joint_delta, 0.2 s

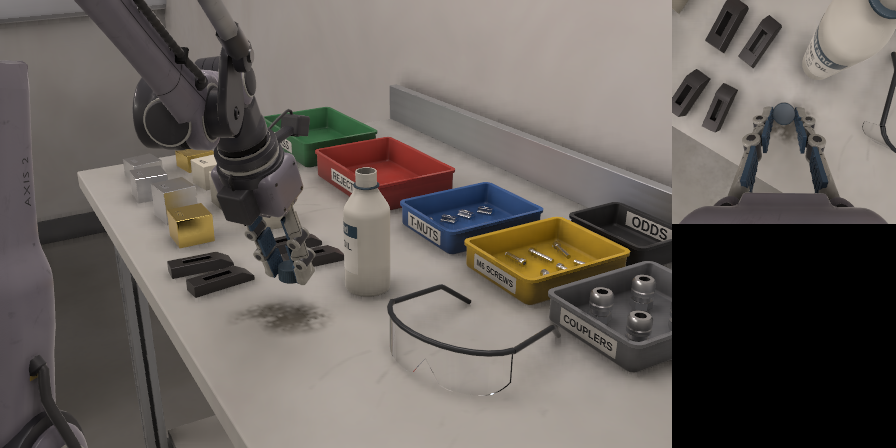R joints -7 15 129 -7 70 -160, 484 32 58, 35 -7 -93, -21 -98 0, 28. Camera -250 -283 443, 87 30 -39, 32 -95 -3

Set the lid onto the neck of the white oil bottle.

R511459402498498515492
